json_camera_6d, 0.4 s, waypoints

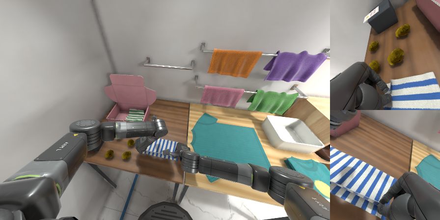R 60 263 671, -25 67 70, 20 -67 72, 0, tips 15 38 125, 17 51 126, 7 44 66, -10 42 58, -22 41 53. L -130 236 699, 1 73 68, 98 -13 13, 0, tips 14 -40 124, 16 -54 126, 6 -44 66, -10 -42 57, -22 -41 52. Base. Head 8 42. Camera 1434, 0 -73 -68
{"right": {"position": [0.060, 0.263, 0.671], "rotation": [-0.948, -0.317, -0.034, 0.198, -0.670, 0.716], "gripper": 0.000, "thumb": [0.015, 0.038, 0.125], "index": [0.017, 0.051, 0.126], "middle": [0.007, 0.044, 0.066], "ring": [-0.010, 0.042, 0.058], "little": [-0.022, 0.041, 0.053]}, "left": {"position": [-0.130, 0.236, 0.699], "rotation": [-0.180, -0.668, 0.722, 0.984, -0.127, 0.128], "gripper": 0.000, "thumb": [0.014, -0.040, 0.124], "index": [0.016, -0.054, 0.126], "middle": [0.006, -0.044, 0.066], "ring": [-0.010, -0.042, 0.057], "little": [-0.022, -0.041, 0.052]}, "base": [0.000, 0.000, 0.000], "head": [0.140, 0.735]}

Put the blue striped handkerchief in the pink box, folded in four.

{"right": {"position": [0.060, 0.261, 0.667], "rotation": [-0.946, -0.322, -0.028, 0.207, -0.669, 0.714], "gripper": 0.010, "thumb": [0.016, 0.029, 0.124], "index": [0.015, 0.064, 0.125], "middle": [0.007, 0.044, 0.074], "ring": [-0.010, 0.041, 0.064], "little": [-0.021, 0.039, 0.059]}, "left": {"position": [-0.130, 0.236, 0.697], "rotation": [-0.181, -0.673, 0.717, 0.984, -0.123, 0.132], "gripper": 0.010, "thumb": [0.015, -0.028, 0.124], "index": [0.015, -0.064, 0.125], "middle": [0.006, -0.044, 0.075], "ring": [-0.010, -0.041, 0.064], "little": [-0.021, -0.039, 0.058]}, "base": [0.001, 0.001, 0.000], "head": [0.141, 0.735]}
